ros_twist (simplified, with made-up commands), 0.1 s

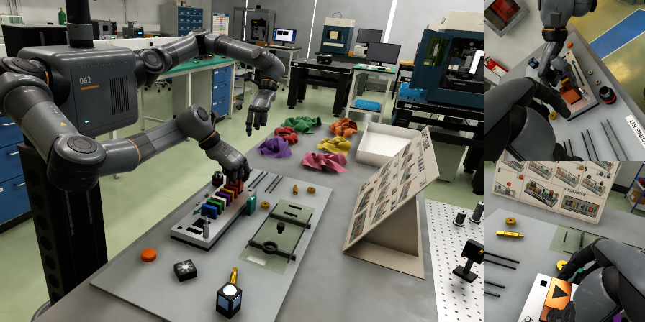R 494 135 89, -1 37 -93, 99 -9 -5, 20, tips 17 21 123, 26 71 124, 6 45 63, -14 43 57. L 466 318 189, 0 0 -100, -17 98 0, 35, tips 17 -11 123, 27 -81 125, 6 -44 75, -13 -40 66. Base. Camera 888 -692 545, -38 83 -40, 89 44 7

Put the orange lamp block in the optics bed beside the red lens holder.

right_twist: {linear: {x: 0.006, y: 0.003, z: -0.011}, angular: {x: 0.00, y: 0.00, z: 0.00}}
right_gripper: {position: 0.005}
right_thumb: {thumb_x: 0.000, thumb_y: 0.000, thumb_z: 0.000}
right_index: {index_x: 0.000, index_y: 0.000, index_z: 0.000}
right_middle: {middle_x: 0.000, middle_y: 0.000, middle_z: 0.000}
right_ring: {ring_x: 0.000, ring_y: 0.000, ring_z: 0.000}
left_twist: {linear: {x: 0.000, y: 0.000, z: 0.000}, angular: {x: 0.00, y: 0.00, z: 0.00}}
left_gripper: {position: 0.034}
left_thumb: {thumb_x: 0.000, thumb_y: 0.000, thumb_z: 0.000}
left_index: {index_x: 0.000, index_y: 0.000, index_z: 0.000}
left_middle: {middle_x: 0.000, middle_y: 0.000, middle_z: 0.000}
left_ring: {ring_x: 0.000, ring_y: 0.000, ring_z: 0.000}
cmd_vel: {linear: {x: 0.000, y: 0.000}, angular: {z: 0.00}}
